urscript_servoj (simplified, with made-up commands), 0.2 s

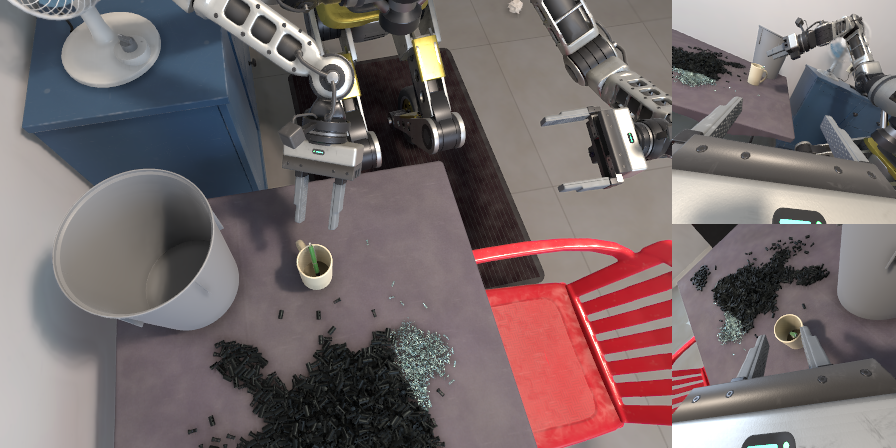R joints -28 133 30 125 65 -63 111, 491 -305 745, 68 -31 -67, -52 -84 -15, 45. L joints 45 31 -20 79 125 -88 125, 483 121 739, -14 -99 -7, -98 13 17, 110. Torso joints 63. Camera 749 -343 1333, -37 10 -92, 27 96 0
right: servoj([-0.4974, 2.3173, 0.5297, 2.1749, 1.1384, -1.0978, 1.9286])
right: rq_move(151)
left: servoj([0.7909, 0.5392, -0.3514, 1.3733, 2.1763, -1.5384, 2.1780])
left: rq_move(0)
set_torso([0.063])

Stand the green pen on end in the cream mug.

right: servoj([-0.4203, 2.3212, 0.5555, 2.1989, 1.2390, -1.1433, 1.8891])
right: rq_move(91)
